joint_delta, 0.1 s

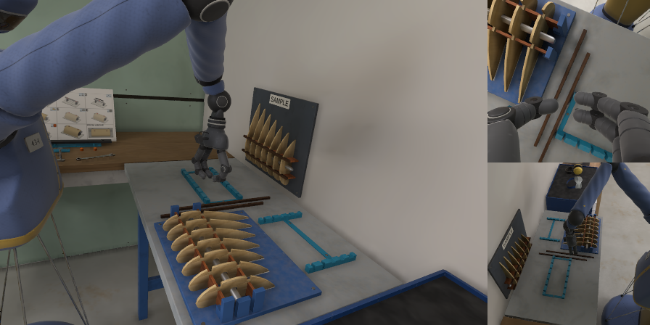R joints 126 17 -118 113 -69 29 61, 650 -26 108, -6 -10 -99, -50 87 -6, 23, tips 0 -28 159, 15 18 160, -15 18 160. Torso joints 576. Base. Camera 439 -945 497, 32 89 -32, 95 -30 11

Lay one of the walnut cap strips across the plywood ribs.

R491501506483500486568493t500506500i500499500m500500500 B500500500
